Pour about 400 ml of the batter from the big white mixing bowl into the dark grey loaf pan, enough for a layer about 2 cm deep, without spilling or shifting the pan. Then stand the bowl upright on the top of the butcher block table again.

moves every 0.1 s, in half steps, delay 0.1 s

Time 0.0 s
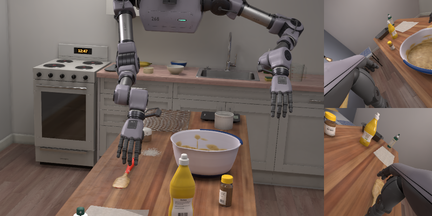C513 R481648673500600500486500401096t515488623i526605624m505606625r484606622l460602603e466578775 L613608707500600500514500599096t515512623i526395624m505394625r484394622l460398603e647537805

hold
R486502497498502504500t500503501i500497501m500496500r500496500l501497501 L496502504498502498500t500497501i500503501m500504500r500504500l501503501
R464504493493506509500t500507501i499493501m500493500r501493500l501495503 L487504509492504497500t500493501i499507501m500507500r501507500l501505503
R439506487489512515500t500510501i499490501m500490500r501490500l502493503 L474504518488508497500t500490501i499510501m500510500r501510500l502507503
R421508483486514519500t500511500i499490500m500489500r501490500l501494503 L464504525484512495500t500489500i499510500m500511500r501510500l501506503
R407504480482514523500t500510500i499490500m500489500r501489500l501495502 L457502528480514494500t500489500i499510500m500511500r501511500l501505502
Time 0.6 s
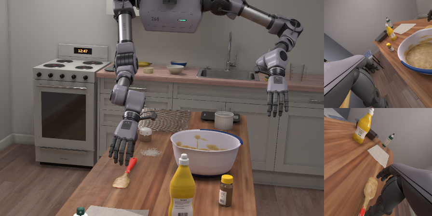C513 R471649671491599494480493402086t515496624i525596626m505598625r485597622l462596606e464579775 L610608710502600494519506598086t515503624i525404626m505402625r485402622l462404606e647538807

R403502486480512524500t500511500i499490500m500489500r501489500l501494502 L455500530480514496500t500489500i499510500m500511500r501511500l501506502
R407500488480512524500t500511500i499489500m500489500r501489500l502492502 L457496530482516496500t500489500i499511500m500511500r501511500l502508502
R405496488480510524500t500506500i500496500m500495500r500495500l502491502 L459494529484518499500t500494500i500504500m500505500r500505500l502509502
R406492492478508524500t500504500i500497500m500495500r500495500l502492501 L462496525484518501500t500496500i500503500m500505500r500505500l502508501
R406492498478506524500t500503500i500498500m500499500 L464498525486520501500t500497500i500502500m500501500
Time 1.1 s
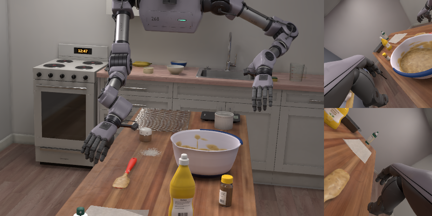C513 R444648666469593478474470408058t515510624i524583626m505583625r486583622l464585609e457580775 L598607717504597476534522592058t515489624i524417626m505417625r486417622l464415609e645542817

R405494508478504524500t500513499i499493499m500496499 L466500525488520501500t500487499i499507499m500504499
R407492510478502526500t500501500i500498500m500498500 L470500519488522501500t500499500i500502500m500501500
R412494524478500526500t500507500i500496500m500496500 L474504518488522501500t500492500i500504500m500504500
R413494537478496526500t500495500i500502500m500500501 L477506516490524503500t500505500i500498500m500500501
R423496552480494526500m500501500 L481508514490526503500
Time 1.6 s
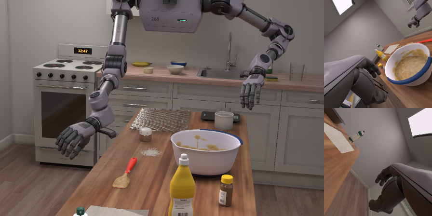C513 R416646670448575459484444419046t515518624i523578625m505579625r486581622l465581610e450584783 L589608723496593464552533578045t515481624i523422625m505421625r486419622l465419610e643544825

R436494565480492526500 L483510513488530503500
R453494580480486524500t500498500 L489512511486532503500m500499500
R470492588482482523500 L493510507486530505500
R492488592484478521500 L497504506484528505500
R511484599486474519500 L497502506482528504500
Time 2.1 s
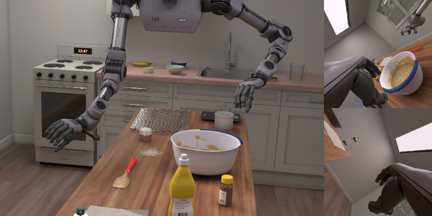C513 R404643688441556442506431428052t515513624i524580625m505581625r486581622l465581610e449591800 L585610725483588455569543558052t515486624i524420625m505419626r486419622l465419610e641546826

R530484599493470515500 L491502511482524504500
R538484592495470512500 L483502515484522505500
R543486586499468510500 L472502520486522503500
R549486583501466510500 L464504527486522501500
R551484579503466508500 L453506530488520499500
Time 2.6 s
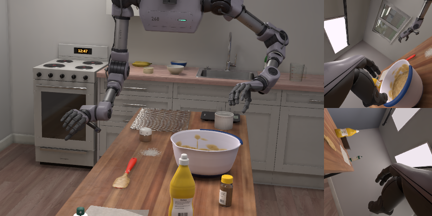C513 R414639712454548425534431436052t515513624i524580625m505581625r486581622l465581610e451594828 L580610728469579447578553534052t515486624i524420625m505419626r486419622l465419610e638551829

R552484573505466506500 L447506530488520497500
R552480567507466507500 L443508527488520497500
R554476567509466507500 L437510529488522497500
R555472563510466505500 L436510525488522495500
R557470559510466505500 L436508521488520495500
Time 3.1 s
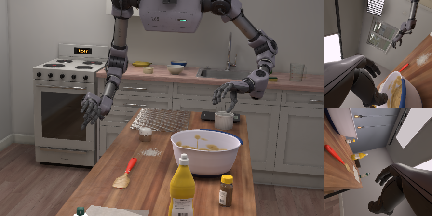C513 R429634731475552418557439444052t515513624i524580625m505581625r486581622l465581610e448590850 L564612736461574445584553512052t515486624i524420625m505419626r486419622l465419610e628562834

R557468557510466505500 L434510516490520495500
R561466558512468505500 L435512514490522495500
R563464558512468505500 L433512510491522493500
R565464560512466505500 L433514506493522493500
R565464562514466505500 L433514504493522493500
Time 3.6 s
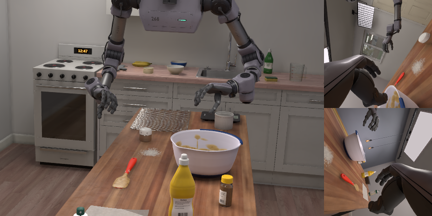C513 R446626747496560420575449457052t515513624i524580625m505581625r486581622l465581610e442582866 L546615741455571446587547490052t515486624i524420625m505419626r486419622l465419610e613575835

R563466562515470507500 L436514502493522493500
R557470557514474505500 L442512501495520494500
R548476550512478505500 L452510498497516494500
R529486531508484503500 L472506498498510496500
R513494513 L488502499
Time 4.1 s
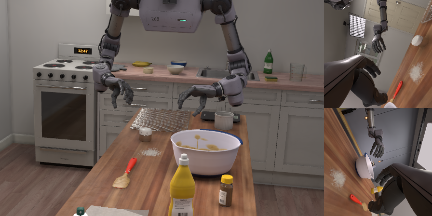C513 R461619763508570429586459470052t515513624i524580625m505581625r486581622l465581610e435573877 L530619741451571450587541472052t515486624i524420625m505419626r486419622l465419610e597585831

hold
hold
hold
B501502498
B503509494
B505517488
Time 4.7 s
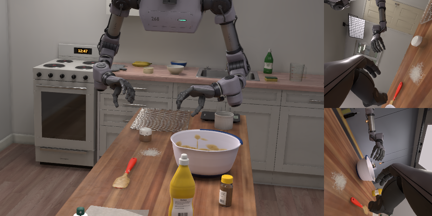C513 R462619764510571430587459471052t515513624i524580625m505581625r486581622l465581610e435572877 L529619741450571450587541471052t515486624i524420625m505419626r486419622l465419610e595586829

B508526482
B511535475
B513542470
B515548466
B518554462
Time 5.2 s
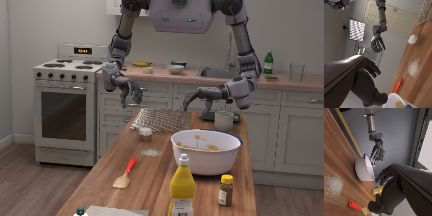C513 R472618760505571429584459465052t515513624i524580625m505581625r486581622l465581610e453572876 L537619733447571454584541465052t515486624i524420625m505419626r486419622l465419610e610586816

B520558458
B521561456
B521564454
B522565453
B523566452
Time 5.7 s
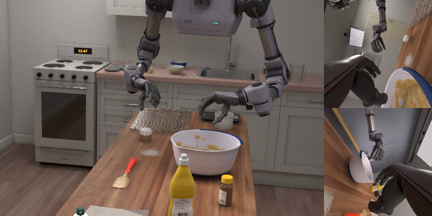C513 R492618751494571430577459452052t515513624i524580625m505581625r486581622l465581610e491572869 L552619714440571463578541452052t515486624i524420625m505419626r486419622l465419610e636586785

B522565453
B521562455
B520561456
B518555460
B517550463
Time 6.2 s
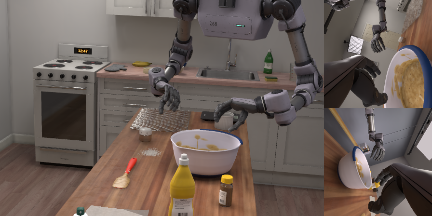C513 R511619738482571432568459439052t515513624i524580625m505581625r486581622l465581610e531572853 L564619690434571474568541439052t515486624i524420625m505419626r486419622l465419610e659586745

B515544468
B512538473
B509532478
B507523484
L500500502 B504513490
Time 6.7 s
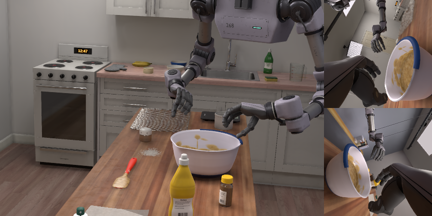C513 R522619727474571434560459432052t515513624i524580625m505581625r486581622l465581610e556572840 L569619674432571482560541431052t515486624i524420625m505419626r486419622l465419610e670586717

hold
hold
hold
hold
hold
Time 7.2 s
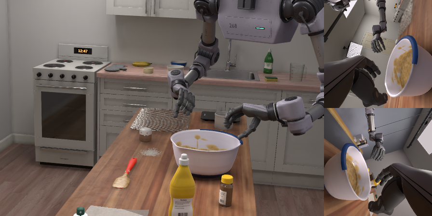C513 R524619726473571435559459431052t515513624i524580625m505581625r486581622l465581610e559572838 L570619672432571483559541430052t515486624i524420625m505419626r486419622l465419610e672586713

R502516496t500504500i500497500m500497500r500496500l501497500 L500516502t500496500i500503500m500504499r500503500l501503500
R507536493t500507500i499493500m500493500r501493500l501494500 L498536504t500495500i499507500m500508499r501507500l501506500
R511552491t500506500i499490500m500490500r500495500l502491500 L498552504i499510500m500505500l502509500
R511562489t500504500i500495500m500495500r500495500l501496500 L497562506t500496500i500505500m500504500r500505500l501504500
R511568487t500503500i500496500m500496500r500495500l501496500 L497568508t500497500i500504500m500504500r500505500l501504500
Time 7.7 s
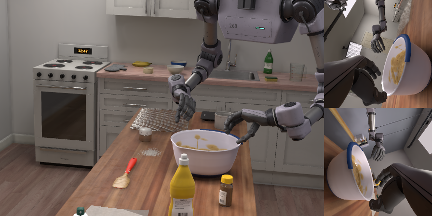C513 R525625724473571435559459431041t515519624i523574625m505574625r487575622l466575610e563575833 L569625672431571483559541431042t515482624i523426625m505426625r487425622l466425610e669587715

R511568489t500503500m500498500 L495568510t500497500
R509562491t500503500 L493562507t500497500m500503500
R507552493t500503500i500498500 L493552507t499500500m500499500
R505538494t500510498i500494499m500497499 L495536506t500494499i500504499m500501500
R502526496t500501500i500500501m500500501 L498526504t500499500i500501500
